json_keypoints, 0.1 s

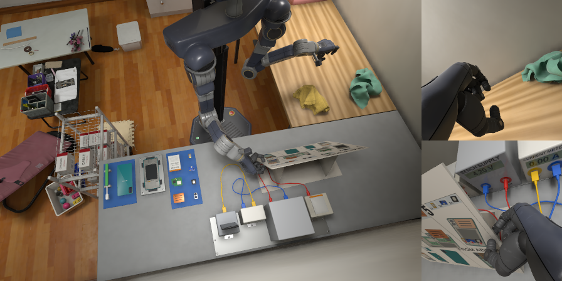R 500 -182 141, 25 87 -43, 74 -46 -50, 0, tips 17 37 106, 19 51 108, 6 45 62, -10 42 56, -22 42 51. L 292 478 188, 16 48 -86, -26 -82 -50, 17, tips 17 -25 106, 17 -69 108, 6 -44 74, -10 -40 66, -21 -39 59. Base. Camera 626 -586 1157, -33 25 -91, 63 78 -1
{"right": {"points": [470.8, -286.2, 193.0, 493.1, -177.4, 146.5, 507.8, -186.5, 136.5], "thumb": [17.4, 37.4, 105.8], "index": [19.2, 51.3, 107.8], "middle": [6.3, 45.3, 62.4], "ring": [-9.7, 42.5, 55.9], "little": [-22.1, 42.1, 51.2]}, "left": {"points": [273.1, 420.7, 292.2, 287.0, 462.8, 179.2, 296.8, 493.1, 197.8], "thumb": [17.3, -24.6, 106.3], "index": [17.0, -69.5, 107.6], "middle": [6.2, -43.5, 74.1], "ring": [-10.0, -40.1, 66.3], "little": [-21.2, -39.2, 59.3]}, "base": [0.0, 0.0, 0.000]}

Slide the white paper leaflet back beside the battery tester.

{"right": {"points": [469.5, -290.1, 193.5, 491.6, -181.3, 146.8, 506.4, -190.4, 136.8], "thumb": [18.6, 47.2, 100.4], "index": [21.2, 41.5, 101.4], "middle": [6.3, 44.6, 63.2], "ring": [-9.9, 42.0, 56.4], "little": [-21.8, 42.1, 51.2]}, "left": {"points": [273.1, 421.0, 292.2, 287.0, 463.0, 179.2, 296.8, 493.3, 197.6], "thumb": [17.3, -24.3, 105.9], "index": [17.1, -69.5, 107.9], "middle": [6.2, -44.0, 73.8], "ring": [-10.0, -40.1, 66.5], "little": [-20.9, -39.2, 59.3]}, "base": [0.0, -0.1, 0.000]}
